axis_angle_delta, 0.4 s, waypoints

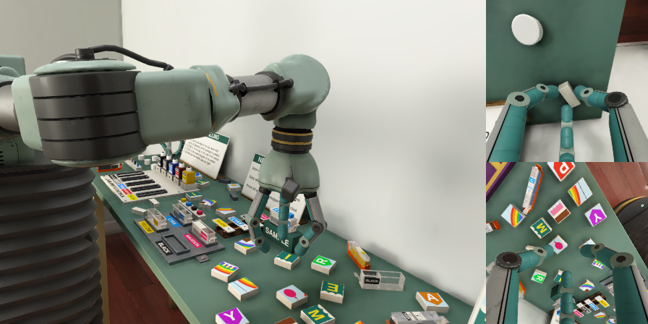R 410 -541 129, 0 0 -100, -34 94 0, 45, tips 0 -30 147, 26 15 147, -26 15 147. L 650 474 16, 10 6 -99, -45 89 1, 26, tips 0 20 147, 18 -11 146, -19 -11 146. Base. Camera 64 -918 390, 55 79 -26, 83 -56 5

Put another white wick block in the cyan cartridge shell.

right position: 0.0 0.0 0.0; gripper: 4.4; thumb: 0.0 0.0 0.0; index: 0.0 0.0 0.0; middle: 0.0 0.0 0.0
left position: 0.0 0.0 2.4; gripper: 0.8; thumb: 0.0 -0.4 -0.1; index: -0.4 0.2 -0.1; middle: 0.4 0.2 -0.1
base: 0.0 0.0 0.0
